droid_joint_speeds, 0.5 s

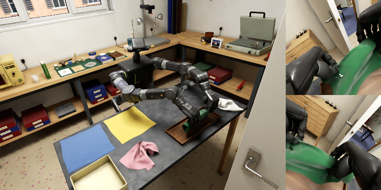R joints 103 13 -71 44 69 -59 26, 777 -85 115, 13 20 -97, 98 14 16, 28, tips 13 20 124, 23 63 127, 3 62 127, -13 51 122, -28 53 109. L joints 106 10 -79 43 73 -56 29, 775 55 113, 14 -20 -97, -98 14 -17, 0, tips 17 -37 124, 20 -52 126, 5 -50 127, -13 -47 122, -27 -49 110. Torso joints 175. Base. Camera 1252 -754 823, -70 46 -54, 59 80 -8

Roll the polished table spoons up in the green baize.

[0.01, -0.07, 0.02, -0.16, 0.02, 0.03, -0.10, 0.86, 0.000, 0.000, 0.000, 0.000, 0.000, 0.000, 0.000, 0.000, 0.000, 0.000, 0.000, 0.000, 0.000, 0.000, 0.000, 0.00, -0.07, 0.03, -0.15, 0.03, 0.03, -0.11, 1.00, 0.000, 0.000, 0.000, 0.000, 0.000, 0.000, 0.000, 0.000, 0.000, 0.000, 0.000, 0.000, 0.000, 0.000, 0.000, 0.000, 0.000, 0.000, 0.000]
